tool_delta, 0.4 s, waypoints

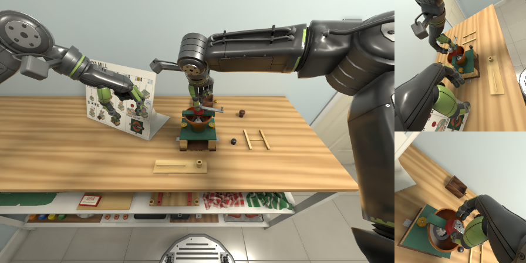R 4 297 431, 7 100 -2, 11 1 99, 34, tips 15 22 124, 24 71 126, 7 71 125, -10 40 65, -21 39 59. L -207 255 325, -1 100 -2, -91 -1 -42, 40, tips 15 -19 124, 24 -74 125, 7 -74 125, -10 -40 66, -21 -39 60. Base. Head 0 46. Camera 499, 0 72 70, 100 0 0

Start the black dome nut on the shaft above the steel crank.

R442498460500503505506t500497500i500503500m500503500r500500500l500500500 L500500500500500500499t500501500i500500500m500500500r500500499l500500499 B500500500 E500500
